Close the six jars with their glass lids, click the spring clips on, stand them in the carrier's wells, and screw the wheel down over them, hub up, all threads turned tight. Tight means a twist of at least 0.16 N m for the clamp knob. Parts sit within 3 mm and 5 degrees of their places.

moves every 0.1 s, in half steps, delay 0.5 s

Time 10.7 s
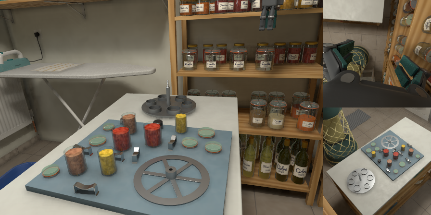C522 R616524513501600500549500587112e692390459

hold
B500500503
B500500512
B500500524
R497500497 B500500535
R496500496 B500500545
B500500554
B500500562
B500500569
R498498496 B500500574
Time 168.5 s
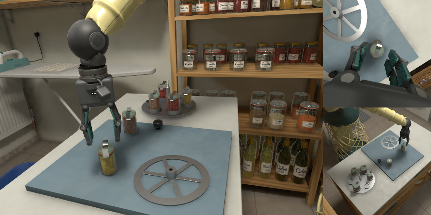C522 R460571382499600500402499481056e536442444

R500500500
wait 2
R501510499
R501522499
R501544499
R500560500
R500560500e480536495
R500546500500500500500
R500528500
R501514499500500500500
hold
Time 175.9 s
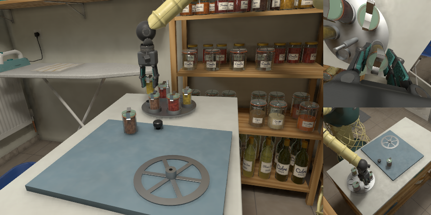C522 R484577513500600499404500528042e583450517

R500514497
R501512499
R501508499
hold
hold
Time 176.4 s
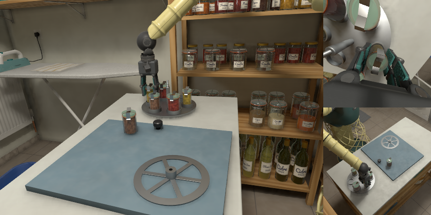C522 R484587513500600500404500528042e579455517

R501502499500500500511
hold
hold
hold
R500496500
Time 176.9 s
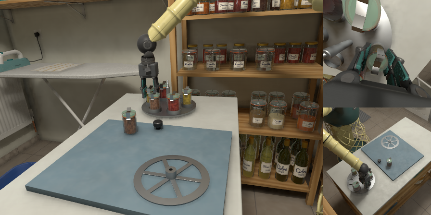C522 R484589512500600500404500528042e578456517

R500494500
R500484497
R500470497
R500452497
R501436496
R499428489e525470499
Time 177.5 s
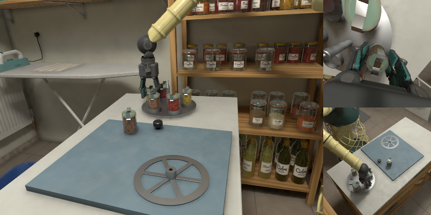C522 R484589513500600500404500528053e578456517

R494424476500498500500
R492430461500494500510
R488442444500492497500
R484462427500490497500
R481480416500488500500e474480469
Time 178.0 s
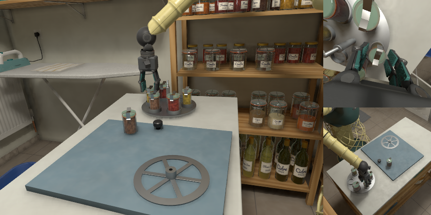C522 R484577512499600500404499528053e583449517

R480496405500488500500e465488467
R480506399500488500500e457492461
R477510397500486500500e455492457
R477512397500486500500e452496455
R477510397499486501500
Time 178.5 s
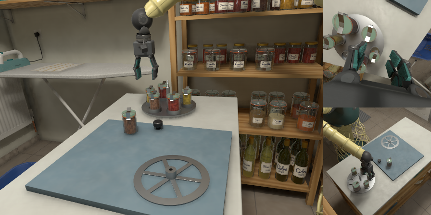C522 R481562498500600500402500521063e581441510

R480512399497486500500
R480512402499488499500
R480514408500488500500
R483514420499488501500
R488516436499492501500e469510472
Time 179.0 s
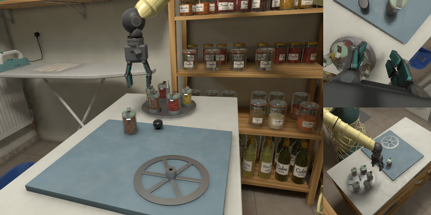C522 R475565470500600501400500509063e568439497

R490514454499494501500e478510480
R493512469e484508485
R498508482500498500500e491506492
R500504492e496504499
Re499502501
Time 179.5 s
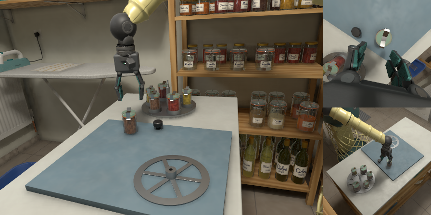C522 R470569446500600500400500497063e557439485

hold
R500500500
hold
hold
hold
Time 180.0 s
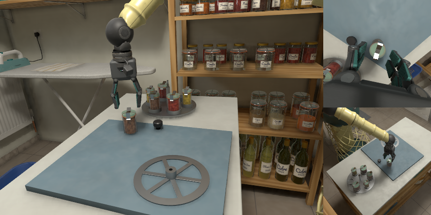C522 R468571440500600500400500494063e554440482

hold
hold
R500500500
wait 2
R500510497
R500522497
R500544497
R500560497
R500558500
R500546500
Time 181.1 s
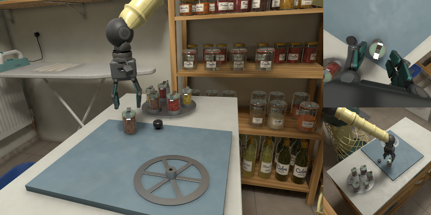C522 R468572440500600500400500495063e554441482

R501526499
R501512499
hold
R501500499
R501500499500500500477
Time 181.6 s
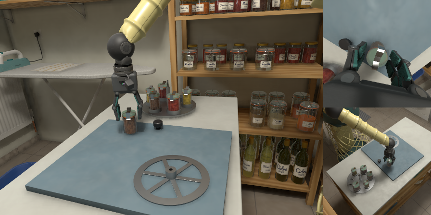C522 R468585440500600500400500495063e548448480

hold
hold
hold
hold
R500496500
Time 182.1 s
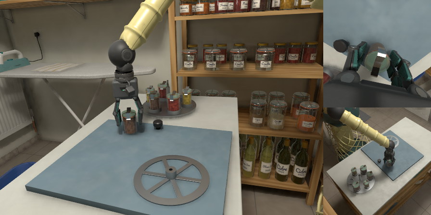C522 R468588439500600500400500495063e547448480

R500490500
R500474500
R501458499
R501438499e526474513
R503426503
R506414511
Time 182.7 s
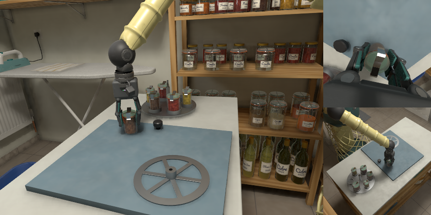C522 R468587440500600500400500495049e547448480

R512408519500502500500
R523414531500504500500
R531424544500506500500
R539438561499508499500e565474550
R545452572500508497500e568482556
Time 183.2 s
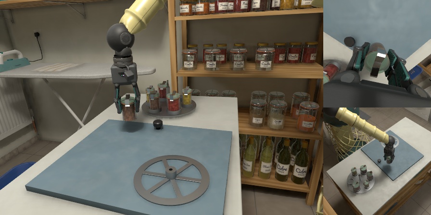C522 R469570441500600500400500495049e555440483

R553466582501508499500e571486555
R556474585501510499500e574490555
R558480589500512500500
R559484590500510500500
R559484590501510499500
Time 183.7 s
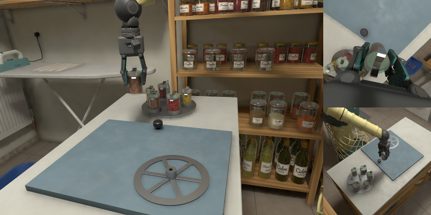C522 R478552455500600500400500500049e572430494

R559484590501510499500
R558484589501510499500e578510548
R558486589501512499500e578514545
R559492590501512499500e575514540
R556498587501510499500e570516536
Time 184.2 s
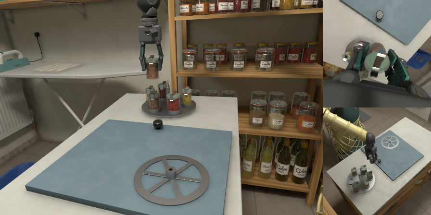C522 R493547479499600499400499510049e594429509

R553510582501508499500e560518532
R548526575501508499500e547522528
R542548564501508499500e531526525
R534564552501508499500e517530523
R525574541e501532520
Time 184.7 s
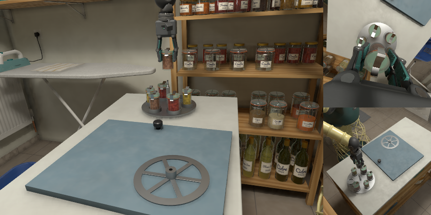C522 R509544503499600499402500520049e616433521

R519578527503502500500e491532516
R511572515501502501500
R506560508
R504542504
R503528500
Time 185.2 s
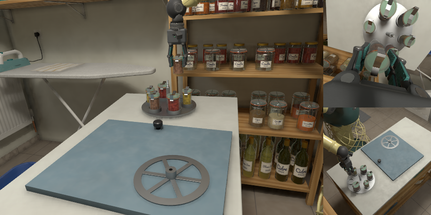C522 R519559519500600499403501526049e623441529

R501514499
R500504497
hold
hold
hold
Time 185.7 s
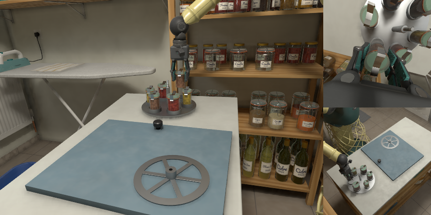C522 R521574522500600499404500527049e619447531

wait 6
R500506497
R501518496e489512503
R501534496e482518505
R498544496e478520504
R500538497e479520503
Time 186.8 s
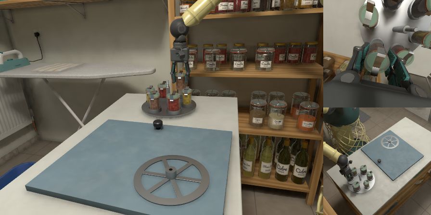C522 R521575522500600500404500527049e619447531

R501526499e489514503
R503518497e493508502
R501516496e490510502
R500512497e493508502
R500506500e494504500
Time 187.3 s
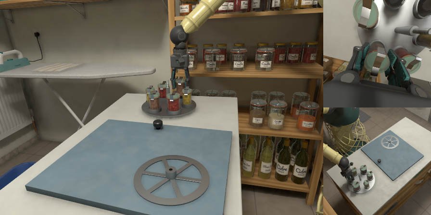C522 R521585522500600500404500527049e614451532

Re499500499
hold
hold
hold
R501502499500500500511
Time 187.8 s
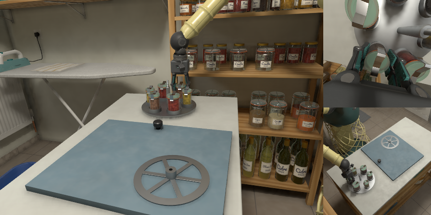C522 R521589521500600500404500527049e612453532

hold
hold
hold
hold
R500492497
R500482497e508494500
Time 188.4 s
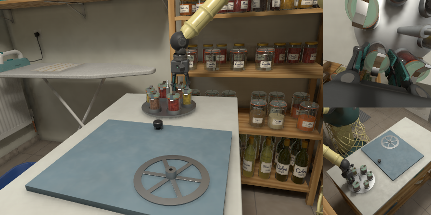C522 R521589521500600500404500527055e612453532

R501468499e514490499
R501452499e521480497
R500436494e525472493
R498426485501502499500e523466489
R496424472e519462485
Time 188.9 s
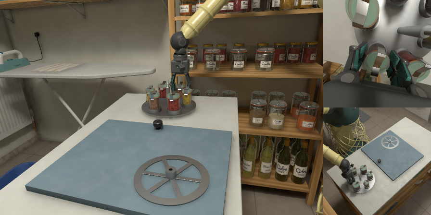C522 R521588521500600500404500527060e613453532

R493432456500502500478e507460480
R492448440500504500500e494462476
R491468423e477464472
R488488409500504500500e461468468
R486500399500506500500e448472465
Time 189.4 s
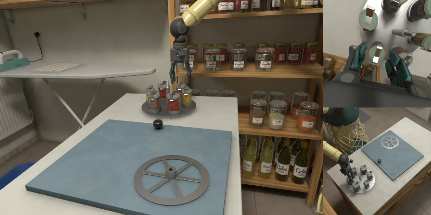C522 R521571518500600500404500528060e619445530

R487510395499506499500e440474460
R487516392499506499500e432476456
R487518392499506501500e432478453
R487518392499506501500e430478449
R487516392497506500500e429482445
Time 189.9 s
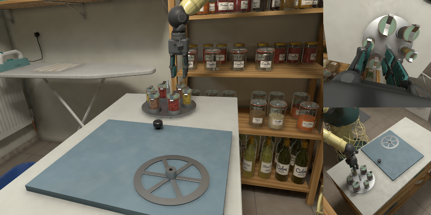C522 R518563500500600501405500531038e615436523

R487516392497506500500e428484439
R485518393499506501500e428484433
R484516392499506501500e428488431
R485516390499506501500e431490428
R487516392499506501500e433492422
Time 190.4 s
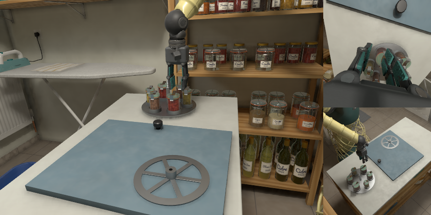C522 R514568467500600501407500537038e592427506

R487518392497506500500e434494420
R485516390497506500500e437498417
R484516392499506501500e441500416
R485518393499506501500e445504414
R487516392499506501500e450506412
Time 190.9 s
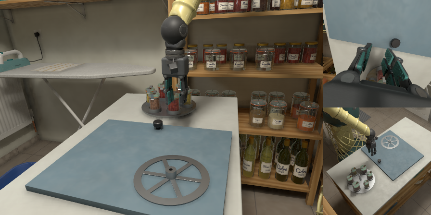C522 R511573438500600501409500542038e572423485

R487516392497506500500e452508412
R485516393497506500500e455510412
R486518399500506500500e460514416
R486518404500506500500e466518421
R491518417499506501500e472518432
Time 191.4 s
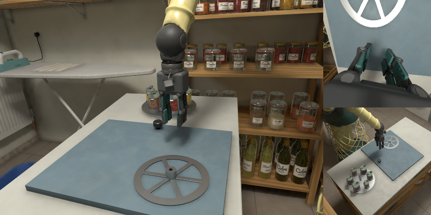C522 R507578408500600501412500548038e555423461

R492518431e477516445
R494516449497502500500e482514457
R495514466e487510470
R498510482e492508482
R500506492e495506493
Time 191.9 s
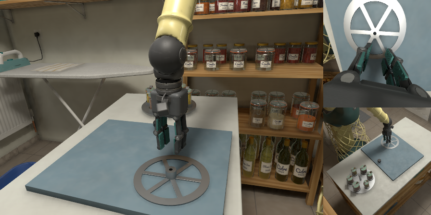C522 R503583382500600501415500553038e545427438

Re499502499
R500502500
hold
R500500500
hold
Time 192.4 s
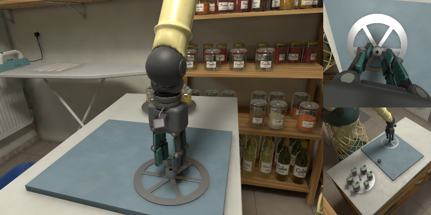C522 R502586373500600500415500553038e542430430

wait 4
R501500501
hold
R500500500
hold
R500500500
R500502500
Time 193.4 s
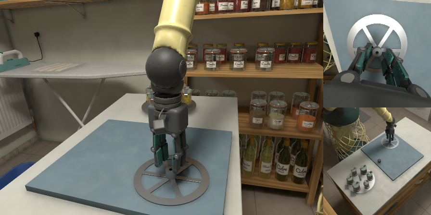C522 R502587373500600500415500553038e542430430

R500510500
R500520500501502501500
R499530499
R500536497500500500500e482524490
R500528500
R500516503
hold
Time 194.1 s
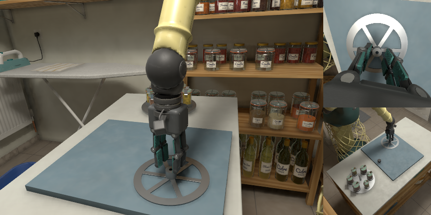C522 R502588374500600500416500554038e541431428

hold
R501500499500500500478
hold
hold
hold
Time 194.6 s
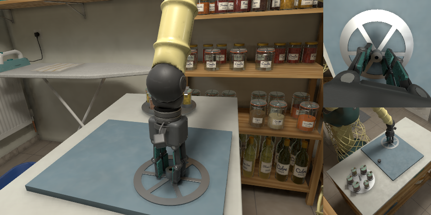C522 R502595374500600500416500554038e538435426

R499498499
R499494499
R500490500
R501476501
R500462506
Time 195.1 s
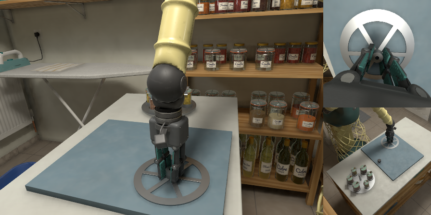C522 R502595374500600500416500554025e538435426

R501446517500502500500
R502440531500504500500
R501438547500504500500
R504442562501506499500e539468570
R500450578500510500500e540474578
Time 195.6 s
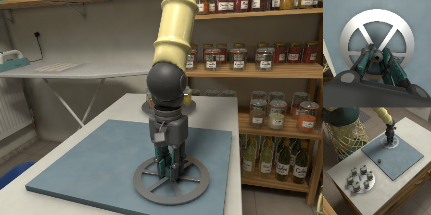C522 R502592374500600500416500554025e540432428

R501460592500510500500e541478580
R503470599500510500500e541484580
R503476605501512499500e543488578
R503480605501512499500e543492575
R503482605500512500500e544494574
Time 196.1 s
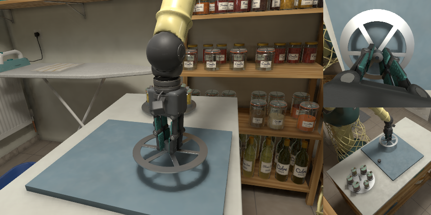C522 R503577386500600500418500558025e550423445

R503482605501512501500e547496571
R503480605503512500500
R502480606501512499500
R502480606500512500500
R502480606501512501500e553504563
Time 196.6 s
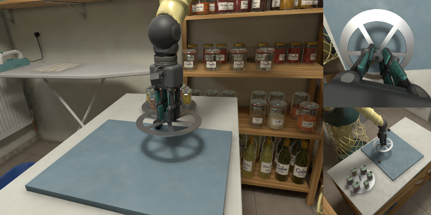C522 R503570414500600499425501566025e562420467

R503480605503512500500e552508562
R503480605501510499500
R502482603500510500500
R502480606501512501500
R503480605503512500500e548510545
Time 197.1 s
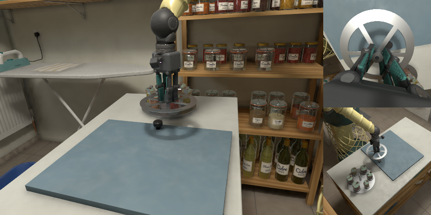C522 R504566443500600499433501574025e577420487

R502480603503512500500e545516546
R502484603503512500500
R501490598500510500500
R501496589500510500500
R501502574503510500500e518518524
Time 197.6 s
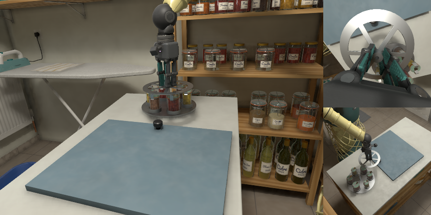C522 R505561472500600499441501581025e591423502

R500504557503506500500
R501506538503504500500
R500506524
R499504510501502501500
R500500503
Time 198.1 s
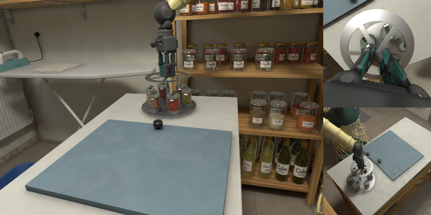C522 R505559499500600499450501587025e600429512

hold
R501496499
hold
hold
hold
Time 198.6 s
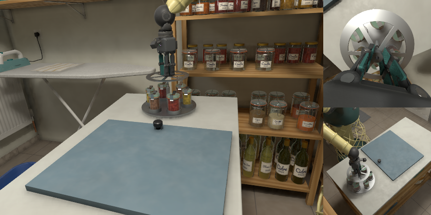C522 R505562507500600500453500588025e601431514

hold
hold
R500496497
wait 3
R501502496
R501512496
R501522496
R500526497
R500526497
R503526497
R500524497
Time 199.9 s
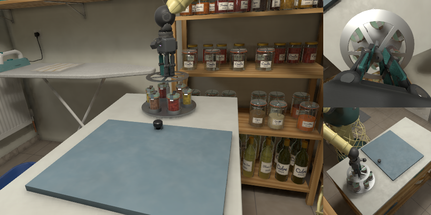C522 R505563506500600500453500588025e600431514

R500522497e491518508
R501516499e495516509
R501508499e496508504
R503502497e497502500
Re499500499
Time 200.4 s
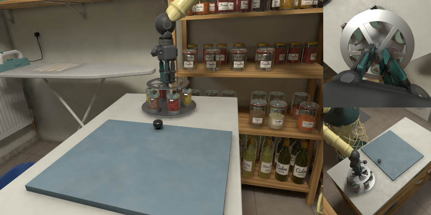C522 R505571506500600500453500588025e595434514

hold
R500502497
R500504497499500499514
hold
R501504499500500500500
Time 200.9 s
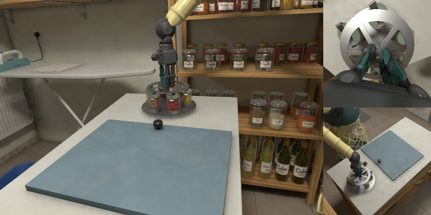C522 R505574506500600500453500588025e595436515

hold
R501500499
R501496499
R500490497
R500478494500498500500
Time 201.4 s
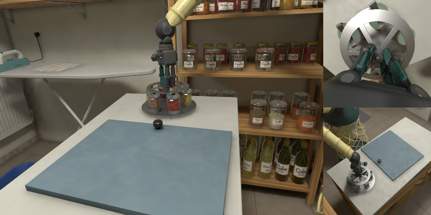C522 R505575506500600500453500588039e594436515

R499466489500494500500
R496460478500490500500
R494460465500486500509
R492466452500480500500
R488476441500474500500e494492489
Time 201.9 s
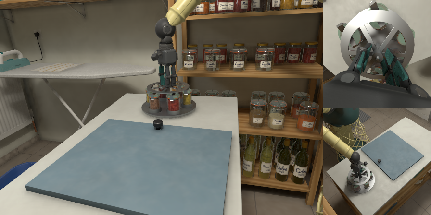C522 R505573506500600500453500588039e595436515

R486494429500468500500e478500489
R486512423500464500500e465504485
R484524419500462500500e456508480
R485530417500462500500e452514479
R485532417500464500500e449516479
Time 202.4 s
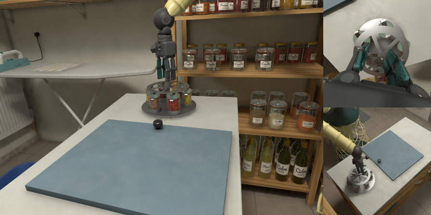C522 R503563495500600500438500579048e596431512

R485534417500464500500
R485534420499462501500
R485534420499462501500
R486534423499466501500
R486534429500468500500e452522473
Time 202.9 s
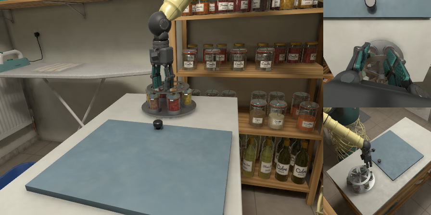C522 R499570473500600501415500553048e584433506

R489532440500472500500
R492528452497478500500
R494522465497486500500
R496516478499490501500
R498510487
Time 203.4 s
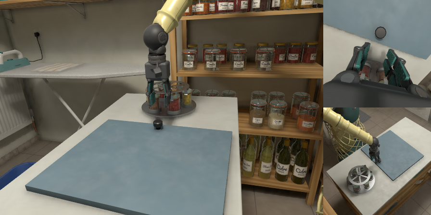C522 R495580452500600501402500521048e568438497

R500504494500498500500
hold
hold
hold
hold
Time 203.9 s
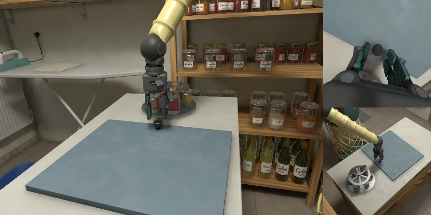C522 R494585444500600500400500508048e562441492

hold
hold
R500500500
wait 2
R500508500
R499518499
R500528497
R500534497
R501526499
R501512499
